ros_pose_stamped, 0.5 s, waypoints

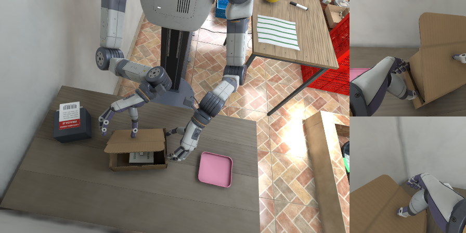R 623 -91 986, 81 -3 -59, 20 -93 32, 77, tips 17 1 125, 21 93 126, 4 93 125, -13 93 121, -28 94 108. L 603 80 891, 12 -66 -74, -98 -19 0, 71, tips 17 -4 125, 23 -91 125, 4 -89 125, -13 -90 122, -27 -90 109. Base. Camera 819 74 1583, -44 1 -90, -16 98 9
right_pose: {position: {x: 0.6233, y: -0.0911, z: 0.9855}, orientation: {x: 0.876, y: 0.165, z: 0.443, w: 0.099}}
right_gripper: {position: 0.0774}
right_thumb: {thumb_x: 0.0167, thumb_y: 0.0007, thumb_z: 0.1248}
right_index: {index_x: 0.0212, index_y: 0.0932, index_z: 0.1258}
right_middle: {middle_x: 0.0039, middle_y: 0.0930, middle_z: 0.1251}
right_ring: {ring_x: -0.0128, ring_y: 0.0934, ring_z: 0.1215}
right_little: {little_x: -0.0276, little_y: 0.0936, little_z: 0.1076}
left_pose: {position: {x: 0.6033, y: 0.0797, z: 0.8909}, orientation: {x: 0.720, y: -0.595, z: 0.274, w: 0.229}}
left_gripper: {position: 0.0709}
left_thumb: {thumb_x: 0.0167, thumb_y: -0.0044, thumb_z: 0.1247}
left_index: {index_x: 0.0233, index_y: -0.0912, index_z: 0.1252}
left_middle: {middle_x: 0.0044, middle_y: -0.0893, middle_z: 0.1253}
left_ring: {ring_x: -0.0128, ring_y: -0.0899, ring_z: 0.1219}
left_little: {little_x: -0.0270, little_y: -0.0905, little_z: 0.1087}
base: {forward: 0.0000, left: 0.0000, turn_left: 0.000}

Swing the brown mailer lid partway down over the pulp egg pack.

right_pose: {position: {x: 0.6413, y: -0.0623, z: 1.0138}, orientation: {x: 0.826, y: 0.327, z: 0.383, w: 0.251}}
right_gripper: {position: 0.0781}
right_thumb: {thumb_x: 0.0147, thumb_y: 0.0003, thumb_z: 0.1238}
right_index: {index_x: 0.0211, index_y: 0.0934, index_z: 0.1258}
right_middle: {middle_x: 0.0040, middle_y: 0.0928, middle_z: 0.1251}
right_ring: {ring_x: -0.0127, ring_y: 0.0936, ring_z: 0.1214}
right_little: {little_x: -0.0279, little_y: 0.0953, little_z: 0.1074}
left_pose: {position: {x: 0.6001, y: 0.0786, z: 0.8754}, orientation: {x: 0.722, y: -0.598, z: 0.265, w: 0.228}}
left_gripper: {position: 0.0690}
left_thumb: {thumb_x: 0.0138, thumb_y: -0.0041, thumb_z: 0.1245}
left_index: {index_x: 0.0199, index_y: -0.0865, index_z: 0.1259}
left_middle: {middle_x: 0.0044, middle_y: -0.0891, middle_z: 0.1253}
left_ring: {ring_x: -0.0131, ring_y: -0.0898, ring_z: 0.1219}
left_little: {little_x: -0.0275, little_y: -0.0909, little_z: 0.1086}
